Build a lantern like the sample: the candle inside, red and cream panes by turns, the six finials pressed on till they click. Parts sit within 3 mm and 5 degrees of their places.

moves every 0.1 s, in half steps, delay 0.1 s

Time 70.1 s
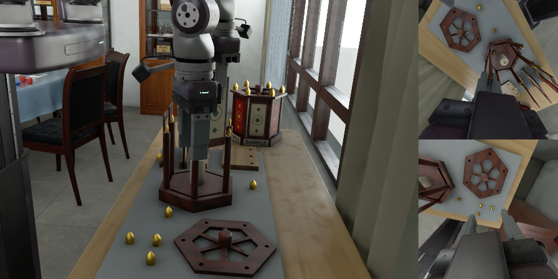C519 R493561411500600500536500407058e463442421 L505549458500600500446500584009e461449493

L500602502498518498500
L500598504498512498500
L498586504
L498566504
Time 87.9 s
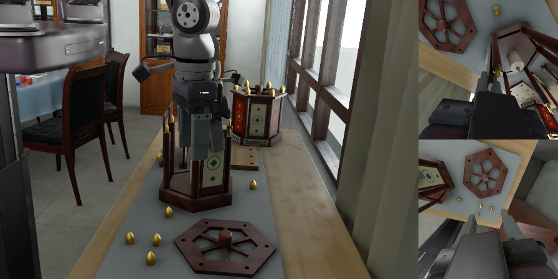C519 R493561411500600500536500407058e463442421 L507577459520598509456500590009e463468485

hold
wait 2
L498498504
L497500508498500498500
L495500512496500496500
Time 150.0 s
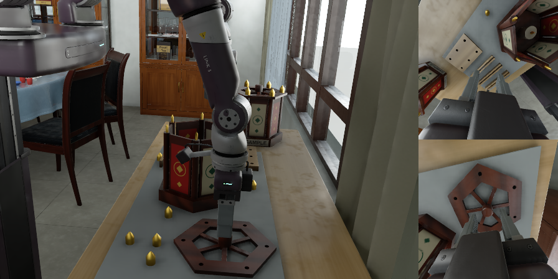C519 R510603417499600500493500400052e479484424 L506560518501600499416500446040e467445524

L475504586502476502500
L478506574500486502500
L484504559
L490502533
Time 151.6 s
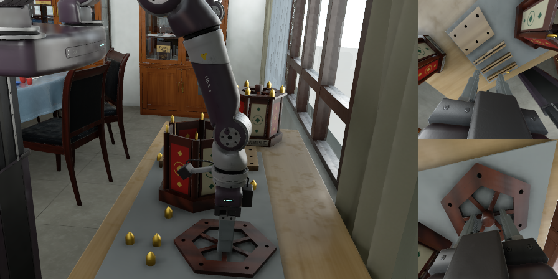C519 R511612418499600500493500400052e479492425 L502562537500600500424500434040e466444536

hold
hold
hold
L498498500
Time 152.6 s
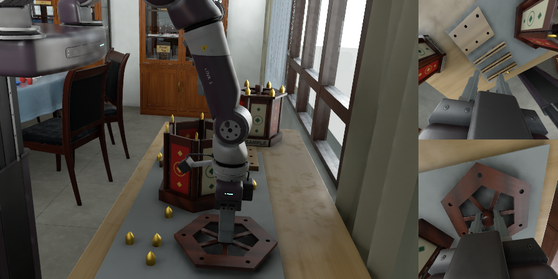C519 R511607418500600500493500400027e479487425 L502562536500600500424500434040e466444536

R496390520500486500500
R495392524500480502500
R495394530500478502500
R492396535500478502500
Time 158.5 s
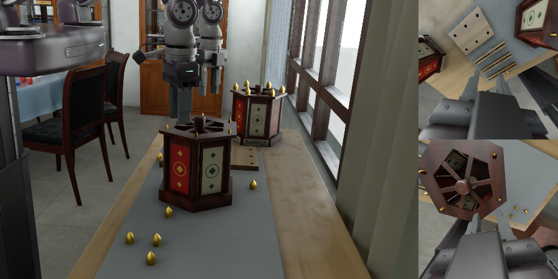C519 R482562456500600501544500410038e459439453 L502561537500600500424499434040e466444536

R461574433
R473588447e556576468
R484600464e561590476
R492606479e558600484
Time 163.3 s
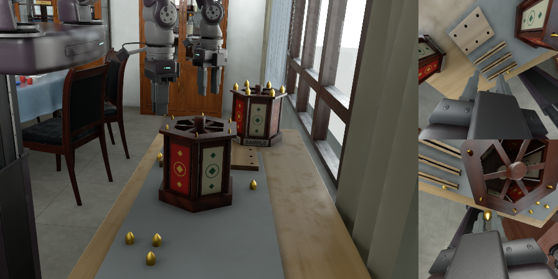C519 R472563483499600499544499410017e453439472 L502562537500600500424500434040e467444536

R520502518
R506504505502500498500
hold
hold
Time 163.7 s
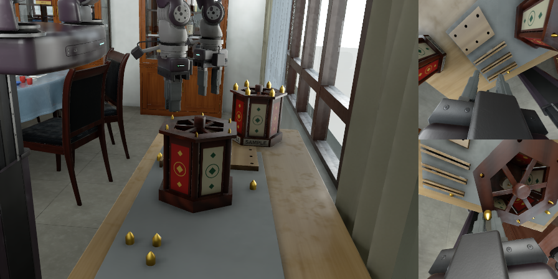C519 R477563488500600500544500410017e455441474 L502562537500600500424499434040e466444536

hold
hold
hold
R492500495
R489502493
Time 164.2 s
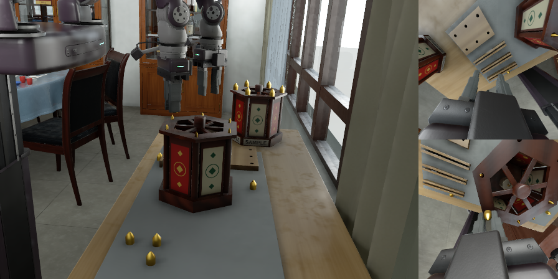C519 R477563488500600500544500410017e455441474 L502562537500600500424499434040e466444536

R489506493
R492508495
R496510498
R498512498
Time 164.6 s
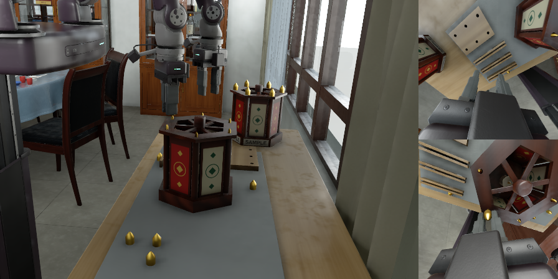C519 R476565487500600500544500410017e455442474 L502562537500600500424500434040e466444536

R498514498500502498500
R496516498
R496518498
R496520498
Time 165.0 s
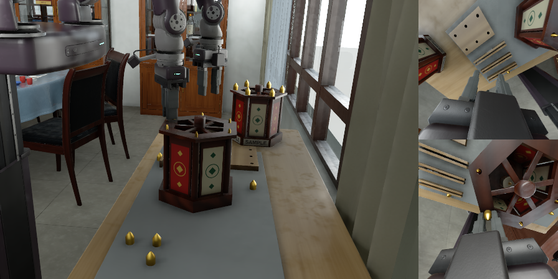C519 R476567487501600500544500410017e456444475 L502562537500600500424499434040e466444536

hold
hold
R496506496
R494498495
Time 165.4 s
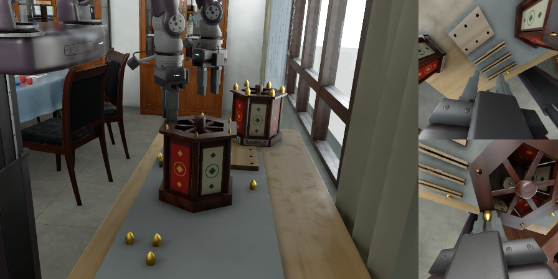C519 R476568487502600501544500410017e457445475 L501562537500600500424500434040e467444536

hold
R496496498
hold
hold
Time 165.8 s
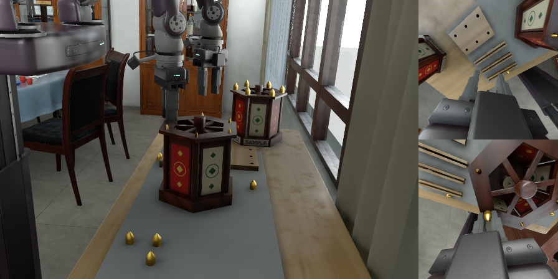C519 R476568487501600500544500410017e456445475 L502562537500600500424499434040e466444536

hold
hold
hold
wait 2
R496498498500500500510
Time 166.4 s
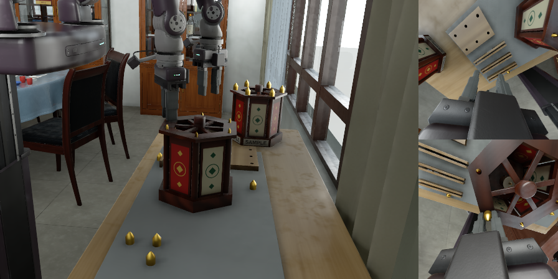C519 R476568487501600500544500410017e456444475 L502562537500600500424499434040e466444536

R496498498500500500509
hold
hold
R498494498
R498484498
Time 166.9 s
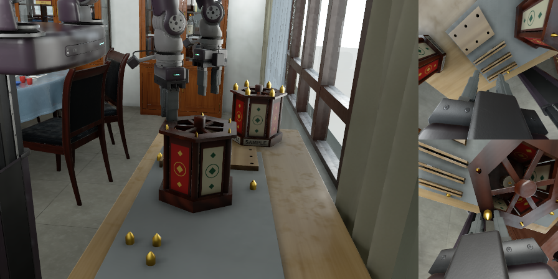C519 R475568486501600500544500410026e456444475 L502562537500600500424500434040e466444536

R499474494
R495468487500500502500
R493470475
R494476463
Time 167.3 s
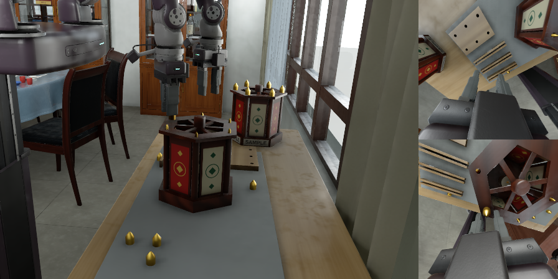C519 R475563485500600500544500410026e455441473 L502562537500600500424499434040e466444536

R492486447
R491496435
R488506420498500500512
R488516406
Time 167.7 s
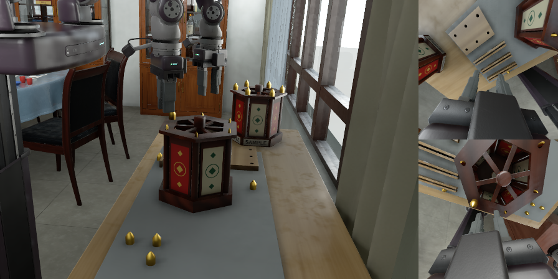C519 R474560476500600501544501410026e454437466 L502562537500600499424499434040e466444536

R487526396
R488536390
R490544388
R493550393e551544415 Le498500500
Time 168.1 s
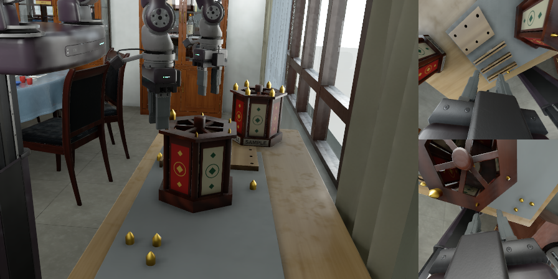C519 R472565456500600500544500410038e460440453 L502562537500600499424499434040e466444536

R498554401e547550415 Le498502500
R507556412
R510564425498500500500
R515570437
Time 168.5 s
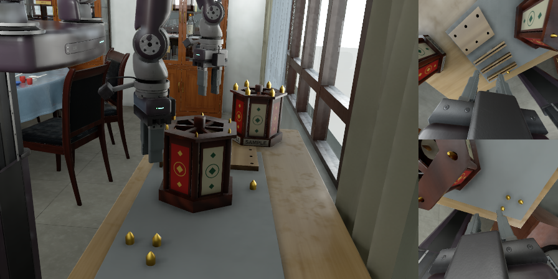C519 R471577436499600501544501410038e469450435 L502562537500600500424499434040e466444536

R518572446
R515570451
R511562457
R508554465
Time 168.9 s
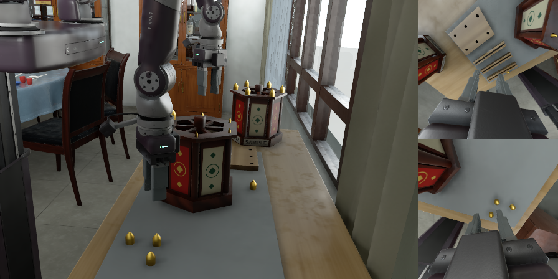C519 R474591424499600501544501410038e473464424 L502561537500600500424500434040e466444536

R505548472498500500500
R502542482
R499530492
R498514498
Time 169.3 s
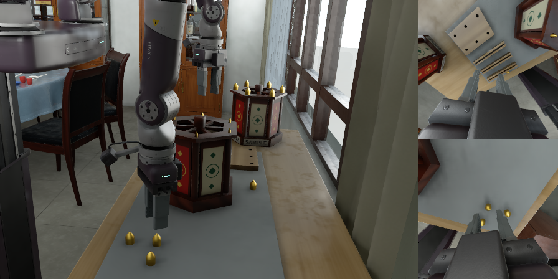C519 R476602417498600500544501410038e474475418 L502561536500600500424500434040e466444536

R498504500
hold
hold
hold
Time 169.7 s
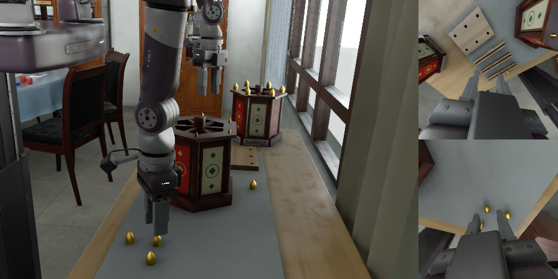C519 R476604417499600500544500410038e475477418 L502561537500600500424500434040e466444536

hold
hold
R500500504
hold
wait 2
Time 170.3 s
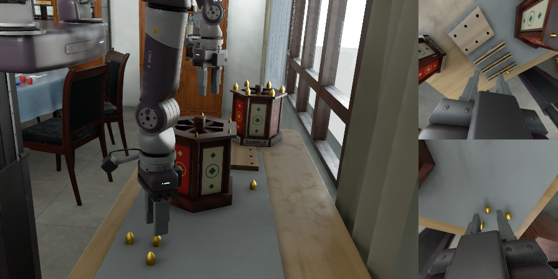C519 R476604417499600500544500410038e475477418 L502561537500600500424500434040e466444536

R498518504
R499536506502498498500
R499542506
R500536502
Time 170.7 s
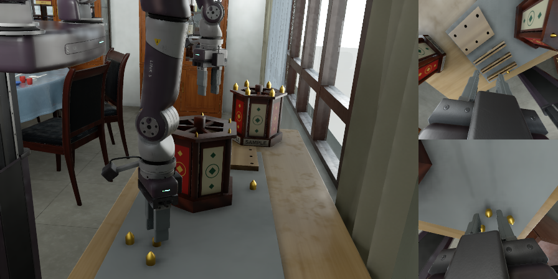C519 R476609418499600501544501410038e475481418 L502561537500600500424500434040e466444536

R498520502
hold
R496498502
R498498500500500500470
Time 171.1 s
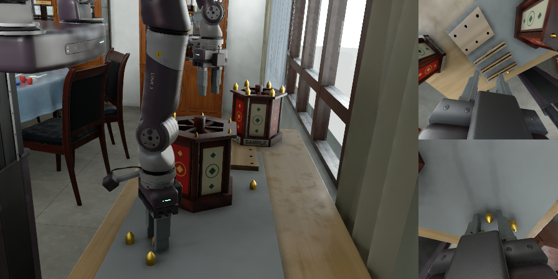C519 R476613418499600501545501410038e475486418 L502561536500600500424500434040e466444536

R498500500
hold
hold
hold
hold
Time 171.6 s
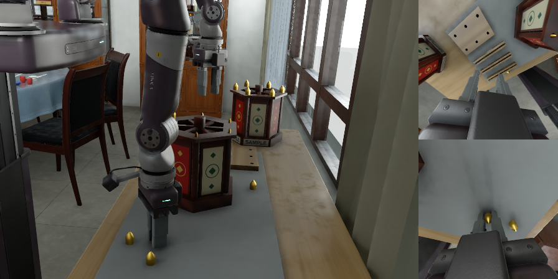C519 R476613418499600501544501410017e475486418 L502561537500600500424500434040e466444536

R505472509
R514444518498500500500
R533424534
R543420547
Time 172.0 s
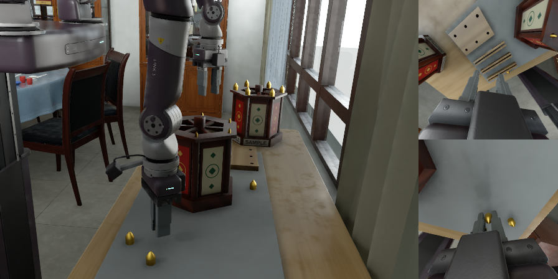C519 R478606420499600500544500410017e476481420 L502561536500600500424500434040e466444536

R543432547500500500500
R536448536
R531458529
R529460527500500500500
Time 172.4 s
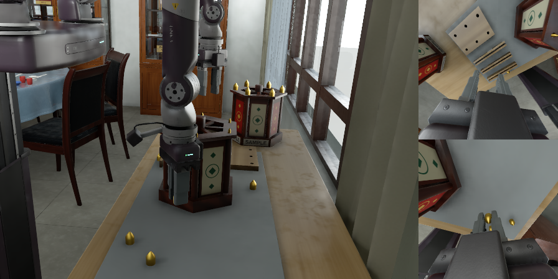C519 R486595428500600500544500410017e477468429 L502562537500600500424500434040e466444536

R536450536
R549432549
R556418556
R558414559
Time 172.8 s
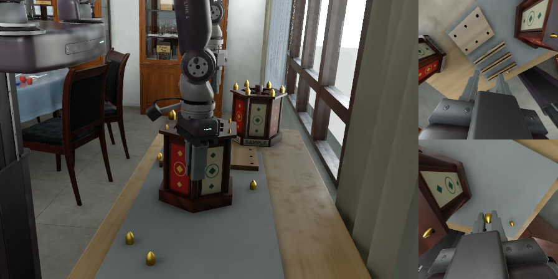C519 R496582437500600499544500410017e475460437 L502561536500600500424500434040e466444536

R555420564
R555428572502502500500
R550442582
R541458585500500500500
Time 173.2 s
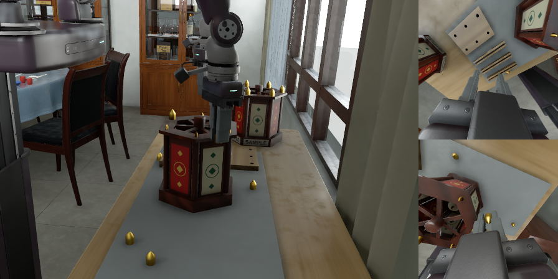C519 R508566450500600499544500410017e472450446 L502562537500600500424500434040e466444536

R530478574
R522492557
R511502531
R503504510
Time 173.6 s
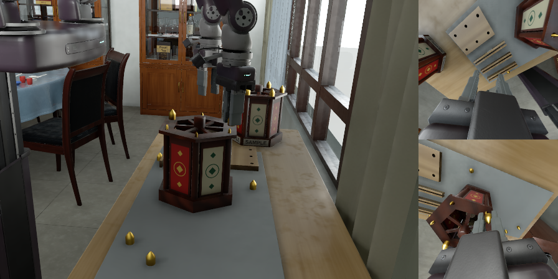C519 R514563464499600499544499410017e472451455 L502562537500600500424500434040e466444536

R498504500
hold
hold
hold
hold
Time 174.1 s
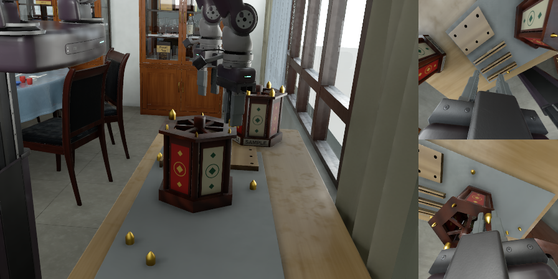C519 R515564465500600499544499410017e472452456 L502562537500600500424500434040e466444536

R494498497
R490498497500500498500
R488502497
R492506497
R494510497
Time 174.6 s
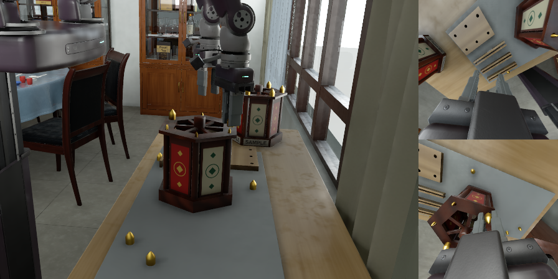C519 R513564465501600499544499410017e472451456 L502562537500600500424500434040e466444536

R498512500
R498514500
R498516500
R498518498
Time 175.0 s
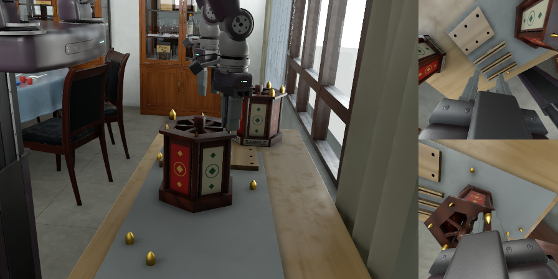C519 R513567464500600499544499410017e472453456 L502562537500600500424500434040e466444536

R496520498
hold
hold
R496510498
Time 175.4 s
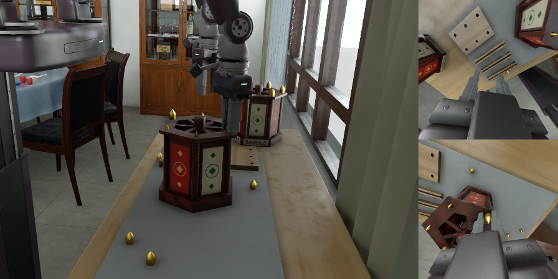C519 R513568465501600499544499410017e473454456 L501561537500600500424500434040e466444536

R496502498
R496500498
hold
hold
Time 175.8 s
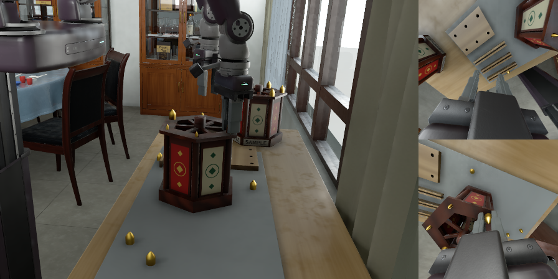C519 R514568464501600499544499410017e473454456 L502562537500600500424499434040e466444536

R496498500
R498498500500500500500
hold
R498498498
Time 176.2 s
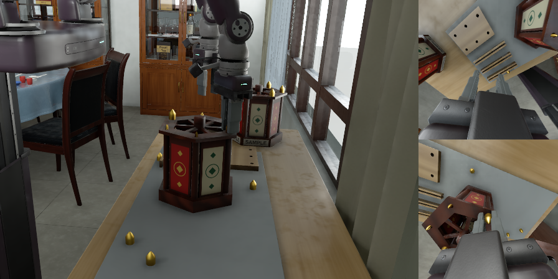C519 R513568465501600499544499410017e473454456 L502562537500600500424500434040e466444536

R498498498500500500510
R498498500500500500509
hold
hold
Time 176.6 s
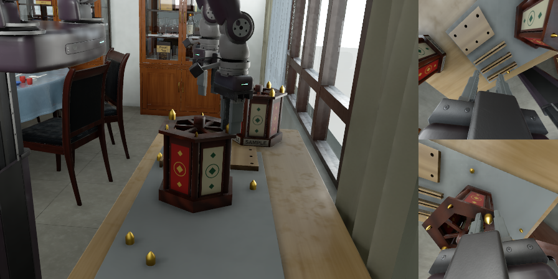C519 R513568464500600499544499410026e473454456 L502562537500600500424500434040e466444536

R496498498
R496488498
R494476497
R491466491
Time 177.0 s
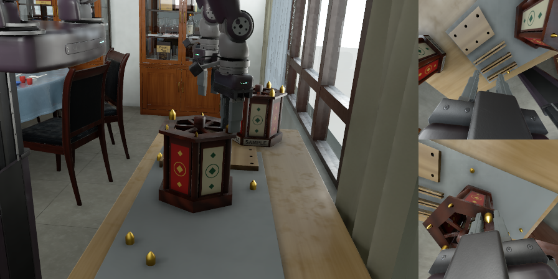C519 R513566464500600499544499410026e473453456 L502562537500600500424499434040e466444536

R484462482
R473466469502500502500
R460478456502500502512
R448494440
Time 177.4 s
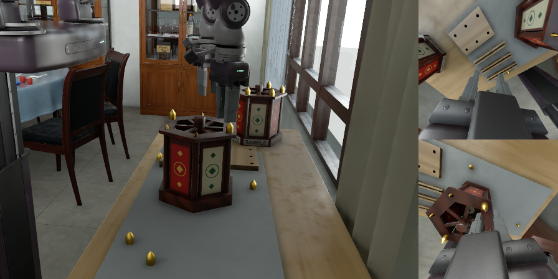C519 R509560460500600500544500410026e469447454 L502562537500600499424499434040e466444536

R437506431
R427522430
R423536431
R420552439
